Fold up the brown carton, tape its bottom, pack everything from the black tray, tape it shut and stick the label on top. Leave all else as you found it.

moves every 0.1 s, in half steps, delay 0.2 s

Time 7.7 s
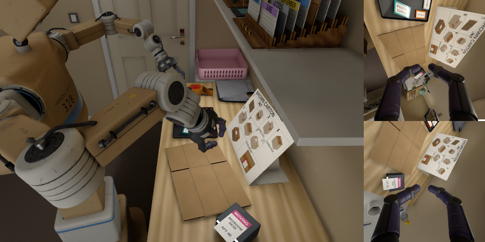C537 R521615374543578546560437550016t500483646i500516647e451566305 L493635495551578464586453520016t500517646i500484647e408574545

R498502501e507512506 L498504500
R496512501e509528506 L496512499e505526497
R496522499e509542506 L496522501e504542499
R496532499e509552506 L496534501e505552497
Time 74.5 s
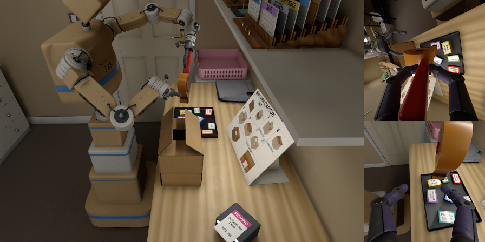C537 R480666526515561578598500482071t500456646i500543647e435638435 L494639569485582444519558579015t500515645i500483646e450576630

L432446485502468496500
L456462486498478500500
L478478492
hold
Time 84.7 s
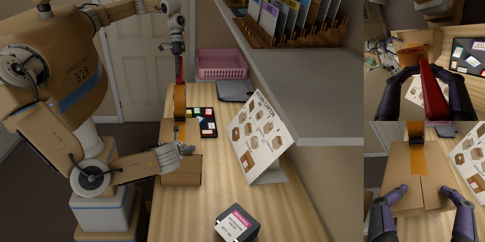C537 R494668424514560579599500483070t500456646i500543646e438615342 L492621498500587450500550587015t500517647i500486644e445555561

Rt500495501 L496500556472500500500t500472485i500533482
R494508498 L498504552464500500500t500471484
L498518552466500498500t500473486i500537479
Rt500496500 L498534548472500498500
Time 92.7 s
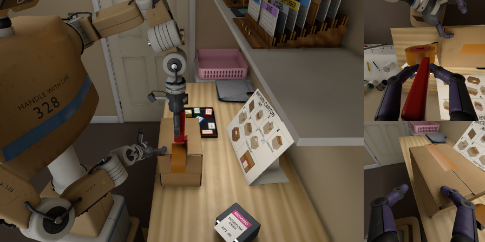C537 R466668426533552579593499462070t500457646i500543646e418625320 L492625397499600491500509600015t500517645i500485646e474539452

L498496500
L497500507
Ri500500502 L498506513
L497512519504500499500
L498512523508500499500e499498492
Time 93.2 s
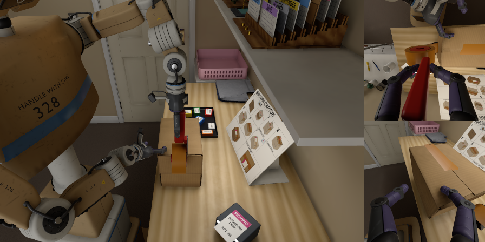C537 R466668426533552579593498462069t500457646i500543646e417625320 L492626398500600491500509600015t500517645i500485646e474540453

Ri500500501 L498506523516500499500
L498498521522500500500
L497496519526500499500e486490442
L497494517526498499500e479482439
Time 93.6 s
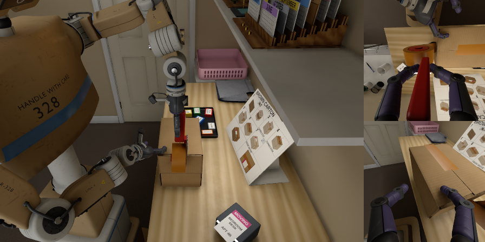C537 R466668426533552579593498462070t500457646i500543647e417625320 L492629402500600499500501600015t500517646i500486646e473539449

L498492514520498499500i500533481e482486454
L499488516514500500500e487488474
L498482523506500499500t500474486i500537480
L496476525502500500500
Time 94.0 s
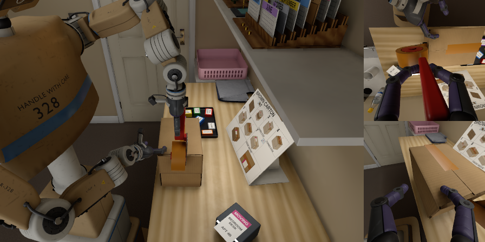C537 R466668426533551579593498462070t500457646i500543647e418625320 L492628404500599512500488599015t500515646i500484644e471537441

Ri500501500 L497472527500500500500
L498470525498500500500
Ri500502500 L498472521492498499500
L497476517486498500500
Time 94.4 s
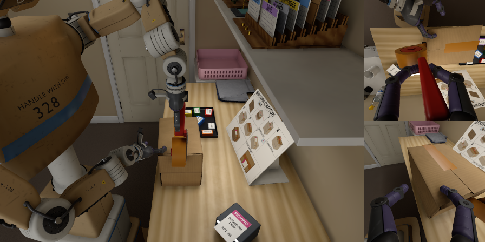C537 R466668426533551579593498463069t500457646i500542647e418625320 L492624407500600508500492600015t500515646i500483644e471533449

L497480507476500500500
L498484498467502500500
L497482505467502500500
L497476517468500502500
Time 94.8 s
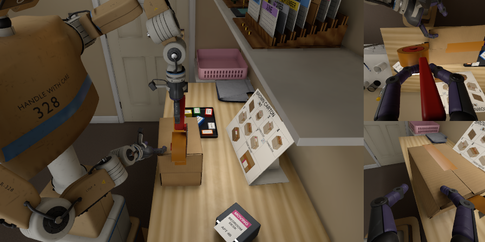C537 R466668426533552579593498463069t500457646i500543647e418625320 L492620409500600492500508600015t500516646i500484645e472533465

L496472533472500501500
L496474547476500500500t500476487i500539476
L496482562474500501500
L496494568472500501500
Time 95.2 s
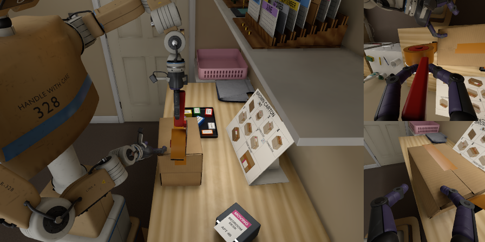C537 R466668426533552579593498462069t500457646i500543646e418625320 L492616413500596471500529596015t500515645i500483646e469537485

L492502570472500501500
L493506566476500500500
Ri500502501 L494510550
L496512535500500500500
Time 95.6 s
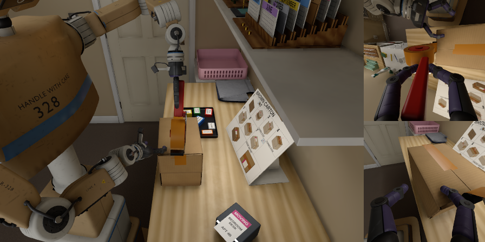C537 R466668426533552579593498462070t500457646i500543646e417625320 L491616427500588453500547588015t500515645i500483646e459545507

L498514523508500501500
L499514518510500500500
L498510521508500501500
L497504527506500499500t500473486i500536479
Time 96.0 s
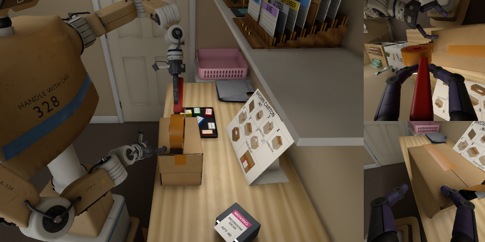C537 R466668426533552579593498462070t500457646i500543647e418625320 L491619435500588453500547588015t500516645i500484645e457547510

L497500539
L496498549
L496500558
L498500559i500535481
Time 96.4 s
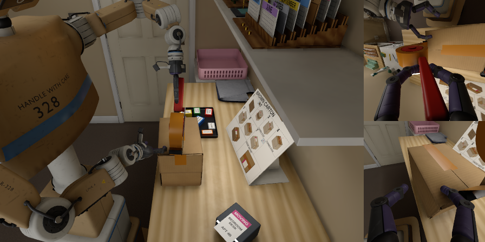C537 R466668426533552579593498462070t500457646i500543647e418625320 L491620442500589454500546589015t500516646i500485644e452548514

Ri500501500 L498500559504500501500
L498502557
L498500559
Ri500500501 L496500560504500501500e480500514
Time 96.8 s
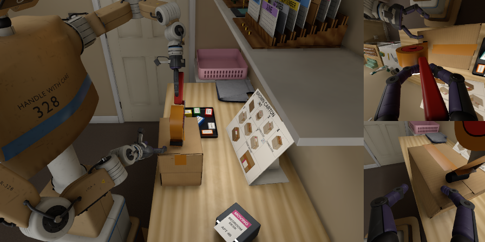C537 R466668426533552579593498462070t500457646i500544646e418625320 L491620454500589454500546589015t500516646i500485644e446550519

L496500560e482498511
L498500557504500501500e487502508
L498498549502500500500e487504508
L497494541498500500500e489502506
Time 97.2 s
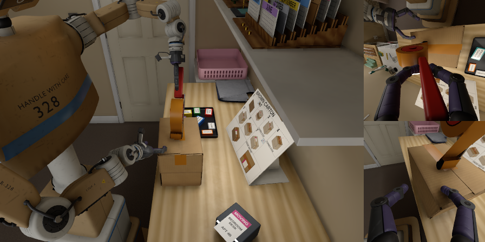C537 R466668426533552579593498462070t500457646i500543646e418625320 L491620467500589453500547589015t500516646i500485644e441552523

L496474525488500500500e485496507
L497452509480500499500
L498434478484500501500
L499420447494500501500i500538478
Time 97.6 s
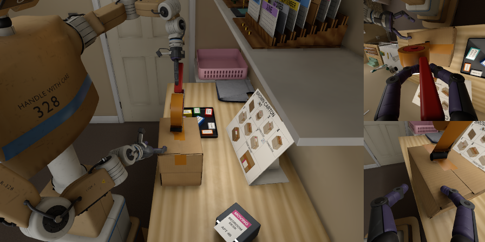C537 R466668426533552579593498462070t500457646i500543646e418625320 L491617474500585447500553585015t500515645i500483646e437552525

L499412423506500501500
R495508495i500500501 L497410413514502500500e534438464
R495494495 L497410411516502499500e538424451
R494476491 L501414415514502500500
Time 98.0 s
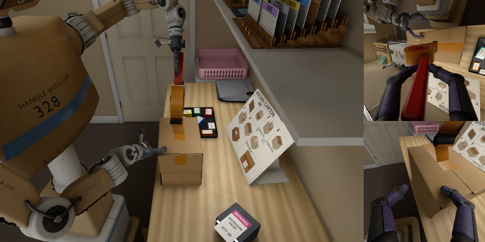C537 R466668426533552579593498462070t500457646i500543646e418625320 L491602463500585447500553585015t500515645i500483646e442543520

R491450473502502502500 L516434428500510500500
R486434452504502497500e498494443 L531456444484520501500
R481438424505504495500i500500499e486494419 L548476459468528502500
R481448404507506495500e473492401 L560492469458530503500
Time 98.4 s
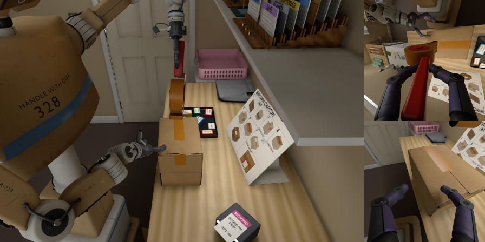C537 R465662422533552579592499461070t500457646i500543647e417625313 L494587447497588453505548588015t500515645i500483647e450532509

R485452389508504497500e469482392 L571502467454526504500
R492454384508502499500e473468393 L574508457454518506500
R500456384e481456400 L574520445459502509500
R508456385504500499500e484446405 L571536439466484512500
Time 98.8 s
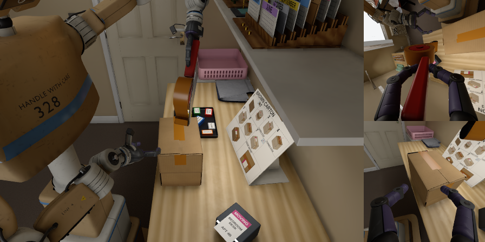C537 R462651402537548580591498458070t500457646i500543646e411621292 L507586439483571432518570569015t500515645i500483647e463535496

R517456385502500500500e487438411 L558550447478466514500
R523458388e488434419 L541556465488452512500
R531458387500502500500 L523550492495444509500
R536458390500504500500 L509538519501440506500
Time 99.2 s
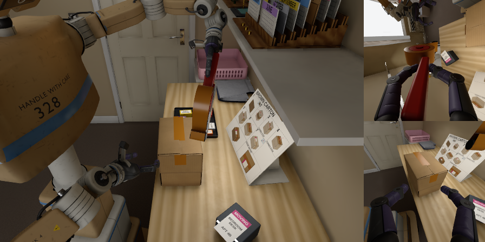C537 R465642378538546580591499458070t500457646i500543646e407609273 L521594427487555418504583556015t500515645i500483647e469551493

R535460397500504500500 L495520541502440502500
R532460403500506502500 L485508553502440498500
R524468427 L475492567501442496500
R516478453500504502500 L464482575503444493500
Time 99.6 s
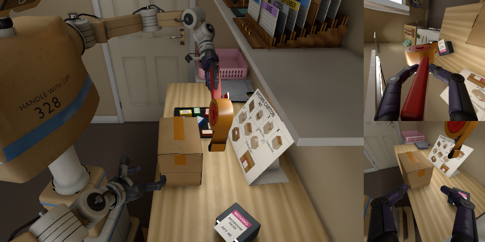C537 R473634355540546579589499455070t500457646i500543646e402596261 L524603431519557420478582553015t500515645i500483647e456565512

R506488477 L459476580503446491500
L461476578501448492500
L468480562499458494500
L478484538499474496500t500475487i500538476
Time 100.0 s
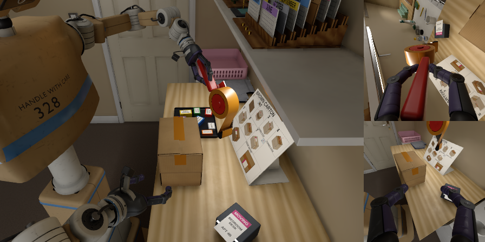C537 R476630347541547578588500453070t500457646i500543646e401593259 L518601448551558437461581544015t500515645i500483647e436563527

L489490518500486498500
L497494505500496498500
hold
L496494499
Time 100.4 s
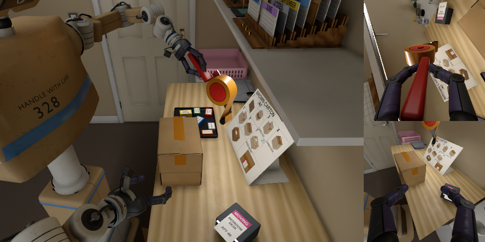C537 R476631347542547578588500453070t500457646i500543646e402593259 L515599455563558448456582537015t500515645i500484646e430562529

hold
hold
R495498497 L495494497
hold
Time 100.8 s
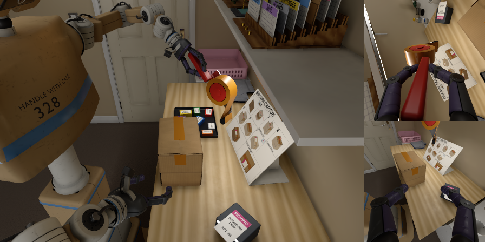C537 R476630347542547578588500453070t500457646i500543646e402593259 L515599456562558447456582537015t500515645i500484646e430562529

R497498496
hold
hold
hold
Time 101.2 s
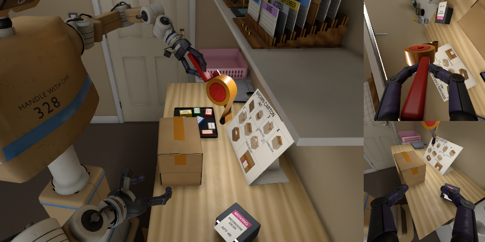C537 R476631346542547578588500453070t500457646i500543646e401593259 L515599455562558447456582537015t500515645i500484646e430562529

R498504513500496502500 L504508499497500496500
R499512529501492504500 L512528500495502497500
R500522557501488508500 L525560502494504499500
R502530579502486510500 L533586502492506499500
R500536591500486510500 L539600503492506499500
